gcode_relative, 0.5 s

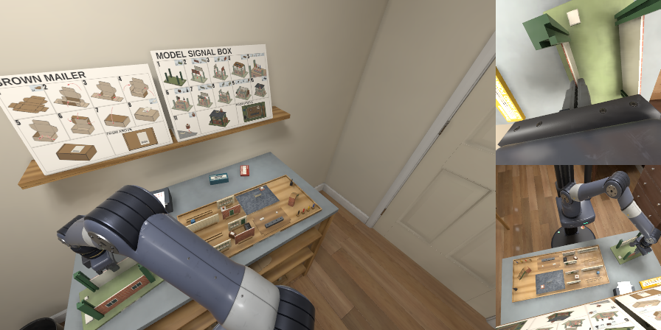R 505 373 67, 0 -1 -100, -98 -18 0, 3. Base. Camera 16 112 755, 68 -39 -62, -50 -87 0

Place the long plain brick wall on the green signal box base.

G91 G1 X0.1 Y0.1 Z0.0 A0.1 B0.1 C0.0 S18.3
